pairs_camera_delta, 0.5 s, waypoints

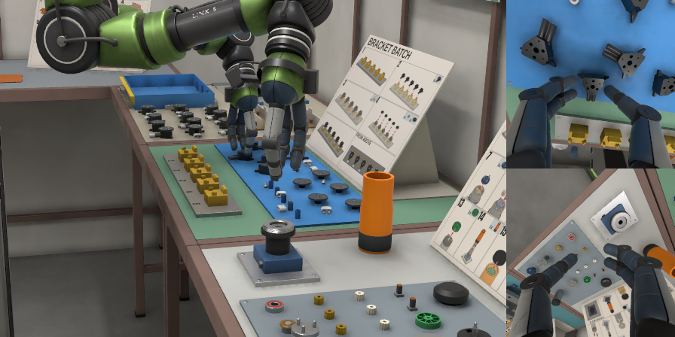R 40 -7 1163, -2 96 28, 32 -26 91, 38, tips 0 -28 145, 12 27 147, -12 27 147. L -22 -50 1871, -1 96 28, 35 26 -90, 39, tips 0 28 146, 12 -27 147, -12 -27 147. Base. Camera 1311, 2 -96 -28

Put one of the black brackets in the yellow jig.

R: grip=+1 thumb thumb_x=+0 thumb_y=+0 thumb_z=+0 index index_x=+0 index_y=+0 index_z=+0 middle middle_x=+0 middle_y=+0 middle_z=+0 | L: position x=+0 y=+7 z=+2 rotation rx=+0.1 ry=-0.1 rz=+0.0 thumb thumb_x=+0 thumb_y=+0 thumb_z=+0 index index_x=+0 index_y=+0 index_z=+0 middle middle_x=+0 middle_y=+0 middle_z=+0 | base forward=+0 left=+0 turn_left=+0.0
